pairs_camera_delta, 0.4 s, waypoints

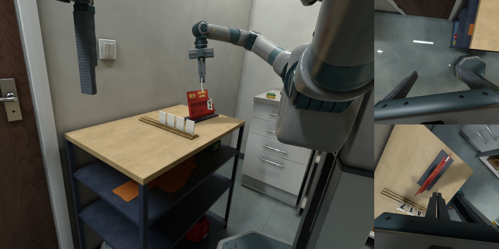R 83 -240 1123, 6 97 23, 98 -1 -19, 4. L -186 -42 273, -7 94 33, 38 -29 88, 128. Base. Camera 369, 7 -94 -33

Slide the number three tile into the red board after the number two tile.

R: position x=+111 y=+36 z=+141 rotation rx=-0.2 ry=+30.3 rz=+2.0 grip=-4 | L: position x=+0 y=+0 z=+0 rotation rx=-0.1 ry=+0.0 rz=+0.1 | base forward=+0 left=+0 turn_left=+0.0
